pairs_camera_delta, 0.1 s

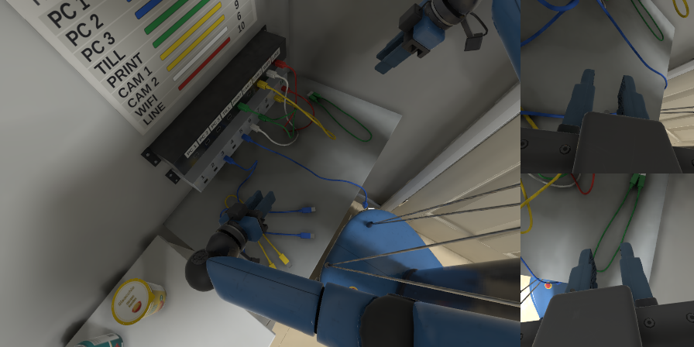R 290 -263 555, -35 27 90, 29 -88 37, 28. L 10 61 597, 51 -54 67, 80 1 -60, 28. Base. Camera 1464, -13 -42 -90

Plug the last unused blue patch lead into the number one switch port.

R: position x=+0 y=+0 z=+0 | L: position x=+12 y=+4 z=+3 rotation rx=+0.9 ry=-4.5 rz=+15.9 | base forward=+0 left=+0 turn_left=+0.0
